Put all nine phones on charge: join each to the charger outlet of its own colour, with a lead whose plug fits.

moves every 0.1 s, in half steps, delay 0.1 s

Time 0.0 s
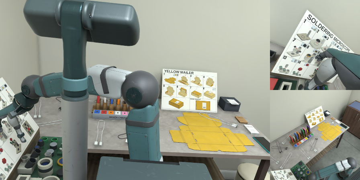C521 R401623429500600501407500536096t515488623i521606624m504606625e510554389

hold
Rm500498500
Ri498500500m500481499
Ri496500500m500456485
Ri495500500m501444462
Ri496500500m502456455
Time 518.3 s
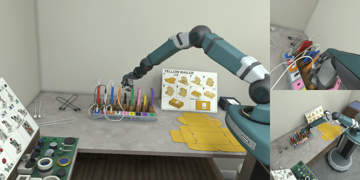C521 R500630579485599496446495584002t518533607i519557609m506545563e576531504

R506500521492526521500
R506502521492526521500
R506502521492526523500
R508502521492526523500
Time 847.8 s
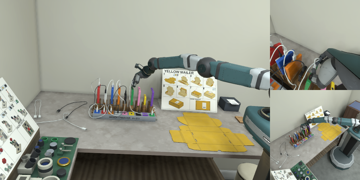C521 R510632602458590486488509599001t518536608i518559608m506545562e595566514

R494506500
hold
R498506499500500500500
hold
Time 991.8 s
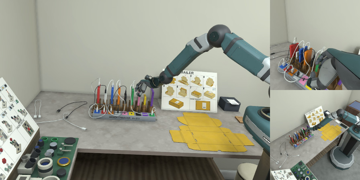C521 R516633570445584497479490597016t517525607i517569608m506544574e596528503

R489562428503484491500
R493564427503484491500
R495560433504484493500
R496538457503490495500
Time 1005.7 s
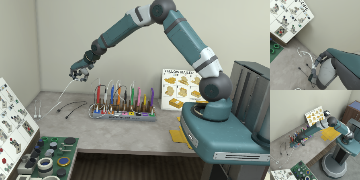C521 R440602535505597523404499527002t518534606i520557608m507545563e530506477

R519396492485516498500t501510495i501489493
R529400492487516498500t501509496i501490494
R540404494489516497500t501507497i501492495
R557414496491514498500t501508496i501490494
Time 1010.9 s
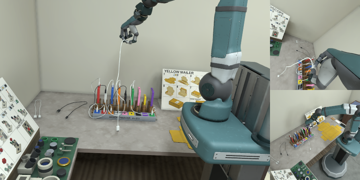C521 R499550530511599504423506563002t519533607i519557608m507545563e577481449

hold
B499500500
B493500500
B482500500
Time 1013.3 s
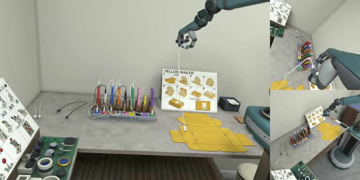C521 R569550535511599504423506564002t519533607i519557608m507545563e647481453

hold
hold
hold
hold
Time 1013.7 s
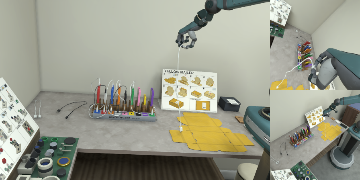C521 R569550535511599504423506564002t519533607i519557608m507545563e647481453

hold
hold
hold
R505504538500506500500
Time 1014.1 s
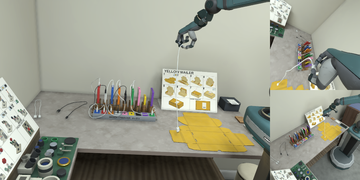C521 R569550535511599504423506564002t519533607i519557608m507545563e647481453

R512510576500514500500
R516514591500516500500t500507497i501492495
R520514590500516500500t500509496i501491494
R520520582500514500500t500510495i501489493
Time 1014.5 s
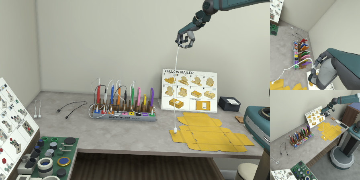C521 R571552548511599503429506570002t519533607i519557608m507545563e642482460

R515532573502512499500t501512494i502488492
R498556549502504499500t501514492i503487491
R480574523502498499500t501515491i503486490
R468580505502496501500
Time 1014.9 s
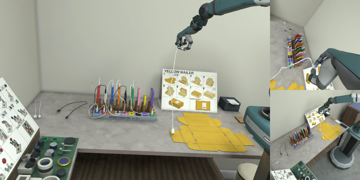C521 R573560562512599501434507575002t519533607i518557608m507545563e636485470

R464582498501494502500t501513493i503487491
R463580496t501514492i502486490
R460580497499498504500t501510495i502489493
R451574498500502508500t500509496i502491495
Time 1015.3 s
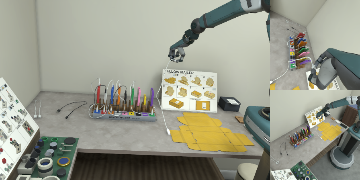C521 R566578563511599502432506573002t519533607i518557608m507545563e630488478

R448570499499506511500t500507497i500492495
R445568497498508513500t501509496i499491494
R443568498498508513500t502510495i501489493
R441566497498508515500t502512494i502488492
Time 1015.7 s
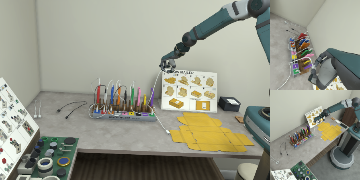C521 R555594563504600500434502575002t518533607i519557608m507545563e621494485

R442566494498510515500t502513493i501487491
R442566494496510514500t502515492i500486490
R444564494496508514500
R450558492498506513500
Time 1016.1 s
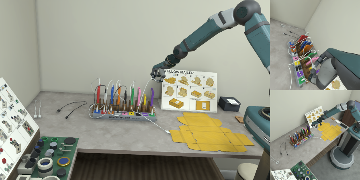C521 R542608562494600498439498580002t519533607i518557608m507545563e612503491

R458548492497506511500
R476528495498504507500
Rt500512494i503489493
Rt499507496i501493496m500501499
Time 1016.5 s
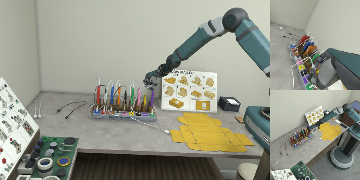C521 R532619561486599496443495582002t520533607i518557608m507545563e605510495

hold
hold
Rt501506497
hold
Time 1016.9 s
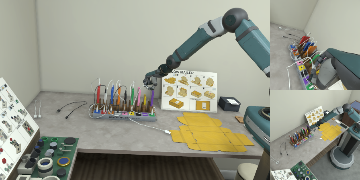C521 R532619561486599496443495582003t518533607i518557608m507546562e605510495

hold
hold
hold
hold
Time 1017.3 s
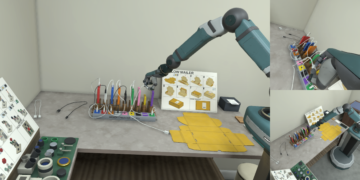C521 R532619561486599496443495582003t519533607i518557608m507546562e605510495

hold
hold
hold
hold
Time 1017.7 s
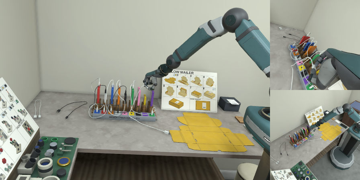C521 R532619561486599496443495582003t519533607i518557608m507546562e605510495

hold
hold
hold
hold
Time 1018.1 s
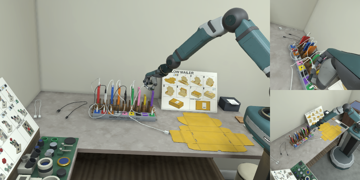C521 R532619561486599496443495582003t519533607i518557608m507546562e605510495

hold
hold
hold
hold
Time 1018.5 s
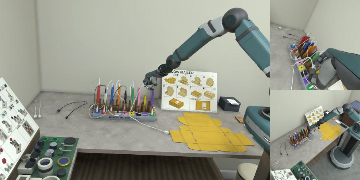C521 R532619561486599496443495582003t519533607i518557608m507546562e605510495

hold
hold
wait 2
R496506522496512507500
R492514544494522514500t499505497i501493496m500499501
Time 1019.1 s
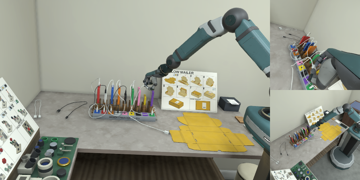C521 R532619561485599496444495583003t519533607i518557608m507546562e605510495

R492518552492526517500t499505498i501494497
R495516554493526519500t499504498
R496514551493526519500
R499514552493526519500i501495497
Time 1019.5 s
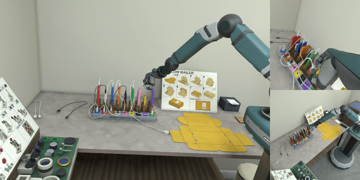C521 R530622573471596494462494592002t518533607i518557608m507545563e604516500

R498516557493526519500
R497520559493524519500t500503498
R497522561497522518500
R498522565498520515500t500504498i501494497
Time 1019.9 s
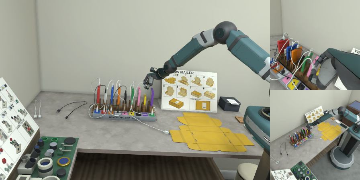C521 R529626585457590496481496598002t518533607i518557608m507545563e603524506

R499526561498516513500
R501534552500514513500t500505498i501494496
R501538531500508508500t500506497i501493495
R501538510i502492495
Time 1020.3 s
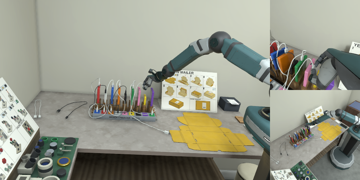C521 R528632597449586500493496600002t518533607i518557608m507545563e602535512

R500530500i501493496
R498522501t500503498i501495497
R496514499
R491504498
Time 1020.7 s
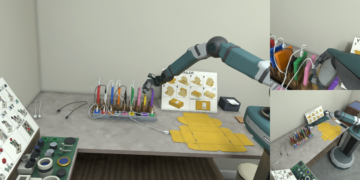C521 R527639598448586500493496600002t518533607i518557608m507545563e601541514

R491498498
R494498500
R496500499
hold
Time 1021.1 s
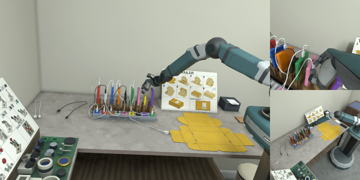C521 R526638598448585500493496600002t518533607i518557608m507545563e600542514

hold
hold
R498500501499502504500i501496498
R496500499500504506500t500502499m500500501
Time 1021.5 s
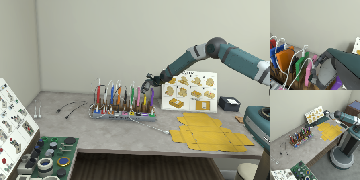C521 R526639598448585500493496600002t518533607i518557608m507545563e600542514

R494500500501498498500
R494500500501490489500m500500502
R494500500501496496500
R496500499499504504500
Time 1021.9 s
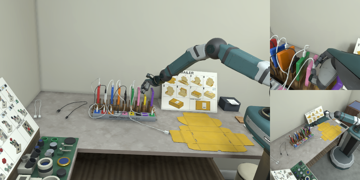C521 R525639598450586499491495599002t518533606i519557608m507545564e600543514

Rt501503499i501495498
R496500499500498500500t501504498i501494497m500500499
R496500501501498498500m500500498
hold
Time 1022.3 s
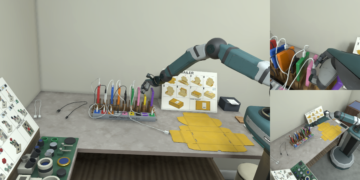C521 R525639598448585500492496600002t517533606i519557608m507545564e600543514

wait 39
Rt502505498
hold
hold
hold
hold
hold
hold
hold
hold
hold
hold
hold
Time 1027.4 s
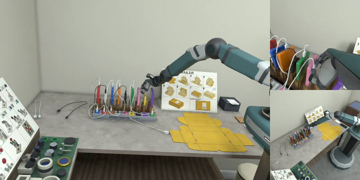C521 R525639597448586500492496600002t517533606i519557608m507545563e600543514

hold
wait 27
R496498501t503508496i501492496
R501496502t503511495i502489495
R507490502i502489494
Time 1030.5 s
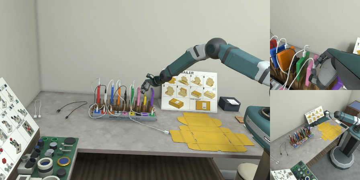C521 R525639597448586500492496600002t518534606i518557608m507545563e600543514

R507474502t503512494
R502460501t502510495i502490495
R496460507506502505500t501507497i501494497
R491472513510502512500t500505498i501495498
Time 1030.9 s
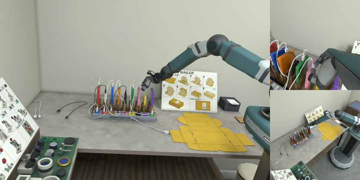C521 R525632598448585501492495600002t520533607i518557608m507545563e601539513

R487486519515504516500i501495497
R485498521515502516500
R486506517512502513500t500506497i501494497
R491508511509502508500i501495497
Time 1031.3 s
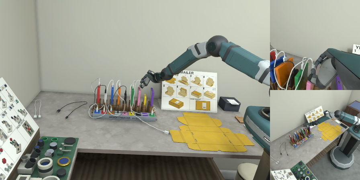C521 R522630602439579510495484599002t519533607i518557608m507545563e601540514

R495504506
R501502502501500502500
hold
hold
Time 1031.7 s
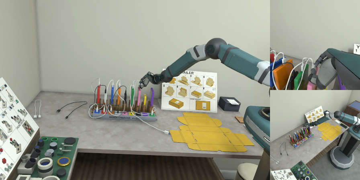C521 R522631604437577512496481598002t519533607i518557608m507545563e600543514

hold
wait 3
R489500499491498492500
R479498500483496486500
R477498500483496484500i501494497
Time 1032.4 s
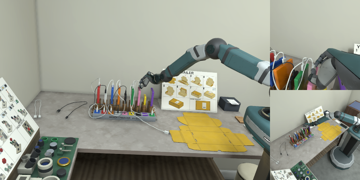C521 R521631603439578510496484599002t519533607i518557608m507545563e600543514

R483502499485496486500
R491512498491498490500
R498516501
R504510501
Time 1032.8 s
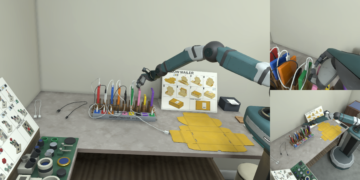C521 R517632603447585500492495600002t519533607i518557608m507545563e598547514

R511502501500502500500
R513498500
R513500500
R513500500500502500500
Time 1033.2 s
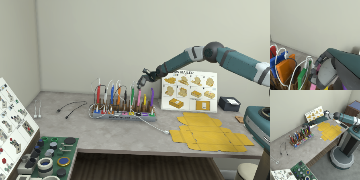C521 R519633603447585500493495600002t519533607i518557608m507545563e599547515

R511500501
hold
hold
R502500499
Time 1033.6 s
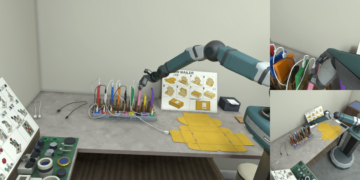C521 R521633603447585500494495600002t519533607i518557608m507545563e599546515

Rt499505497
hold
Rt499506497
Rt500508496i502492495
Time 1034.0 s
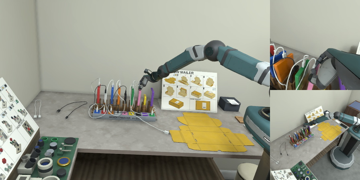C521 R521633603447585501494495600002t519533607i518557608m507545563e600546515

Ri502491495
Rt500509496
hold
hold
